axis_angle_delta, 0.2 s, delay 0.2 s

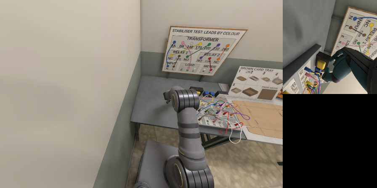R 605 -41 132, 11 -86 -49, 99 11 3, 13, tips 14 21 90, 14 57 91, 6 37 61. Base. Camera 14 179 763, 62 17 -77, 26 -97 0

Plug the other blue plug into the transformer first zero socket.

position: -0.7 6.6 4.4; rotation: -0.32 0.49 -0.81 0.3; gripper: 1.3; thumb: 0.0 0.0 0.0; index: 0.0 0.0 0.0; middle: 0.0 0.0 0.0
base: 0.0 0.0 0.0
